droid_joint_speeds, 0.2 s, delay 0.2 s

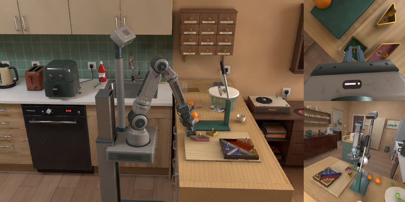R joints -22 17 -2 142 93 14 57, 409 187 56, 27 34 -90, 80 -60 1, 13. Torso joints 545. Base. Camera 319 -1724 1108, -9 91 -40, 100 9 -1

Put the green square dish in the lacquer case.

[-0.49, -0.37, -0.60, -0.23, -1.96, 0.24, 2.21, 1.00, 0.000, 0.000, 0.000, 0.00]
